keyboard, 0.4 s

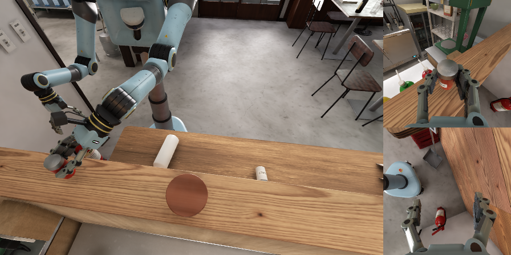R -585 659 528, 20 96 -20, -47 -8 -88, 104. L -352 422 196, -69 42 -58, -64 0 76, 38. Camera 1680, -1 79 61, 100 1 0

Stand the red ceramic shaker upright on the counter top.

L> f11 x4
